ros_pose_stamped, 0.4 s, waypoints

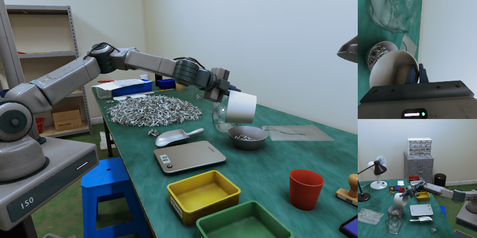R 643 440 209, 63 66 -41, 18 40 90, 8. Camera 736 -375 389, -35 88 -32, 93 35 -4
pose: {position: {x: 0.6434, y: 0.4403, z: 0.2089}, orientation: {x: 0.254, y: 0.801, z: 0.488, w: 0.236}}
gripper: {position: 0.0081}

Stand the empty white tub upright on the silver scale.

pose: {position: {x: 0.6231, y: 0.4084, z: 0.2132}, orientation: {x: 0.333, y: 0.857, z: 0.391, w: 0.044}}
gripper: {position: 0.0001}
